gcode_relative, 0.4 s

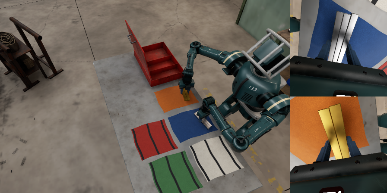R 369 -272 64, 0 -1 -100, -98 21 0, 44. L 366 4 64, -1 0 -100, 98 19 -1, 41. Base. Camera 987 610 1319, -19 -59 -78, -94 34 -3

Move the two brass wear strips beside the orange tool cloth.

T1 G91 G1 X5.6 Y-14.9 Z-11.3 A0.0 B0.3 C11.2 S3.8
T2 G91 G1 X6.5 Y-17.9 Z-11.2 A-0.1 B-0.2 C-11.1 S1.6
